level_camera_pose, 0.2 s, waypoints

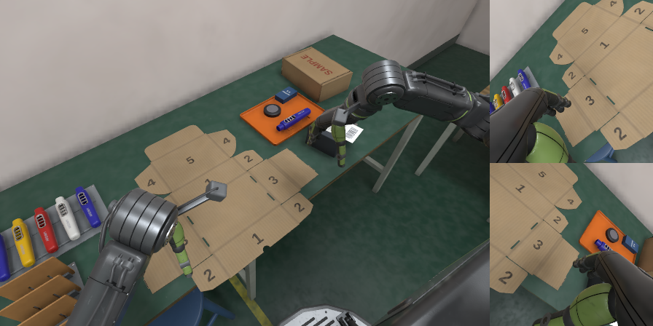R 200 525 473, 17 97 -19, -63 25 74, 95, tips 38 1 125, 22 110 122, 4 112 125, -13 109 121, -28 104 102. L -147 518 220, 12 97 -20, 50 -23 -84, 96, tips 15 12 123, 21 -106 124, 4 -106 125, -13 -107 122, -28 -104 102. Base. Camera 1445, -2 77 64, 100 3 0
R550631368517597481437525574095t500500500i500500500m500500500r500500500l500500500 L463629305512597480550477416096t500500500i500500500m500500500r500500500l500500500 B500500500

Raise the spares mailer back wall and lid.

R550631368517597481437525574049t532587459i505531476m500538480r495530482l492513489
